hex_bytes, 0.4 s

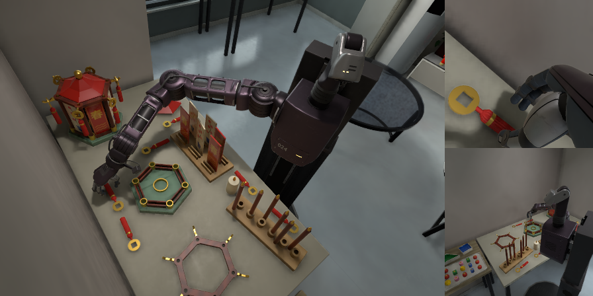R -296 857 450, 0 100 0, -80 0 -60, 34, tips 13 16 105, 20 62 105, 5 62 105, -9 34 56, -18 32 50. Base. Camera 910, 10 78 61, 99 -12 0

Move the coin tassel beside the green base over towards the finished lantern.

7FC80080C800800800B5F8018377FA7FE7EE7FA7FF7DB7F98007FF7F47FD80E7FB800800800
